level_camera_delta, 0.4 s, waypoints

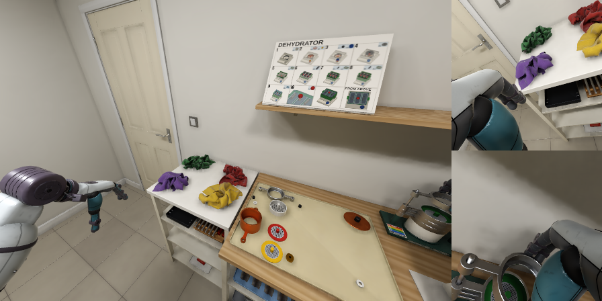R 905 461 440, 5 100 3, 68 -5 73, 96, tips 22 2 154, 34 119 156, 9 118 154. L -443 472 404, 0 100 0, -7 0 -100, 119, tips 21 14 152, 30 -130 154, 6 -130 154. Base. Camera 684, 0 47 88, 100 0 0

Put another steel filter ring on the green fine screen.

R500551500500500500485t501526500i500491501m500485499 L500500500 B500500500
